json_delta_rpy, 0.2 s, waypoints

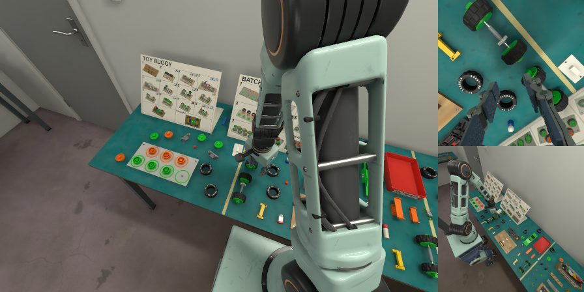R 376 143 101, 11 -6 -99, 48 88 0, 46. Base. Camera -13 160 767, 53 20 -82, 35 -94 0

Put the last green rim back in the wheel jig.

{"arm": {"position": {"x": 15.3, "y": -53.6, "z": -0.1}, "rotation": {"roll": -0.2, "pitch": -0.1, "yaw": -3.0}}, "base": {"forward": 0.0, "left": 0.1, "turn_left": 0.0}}
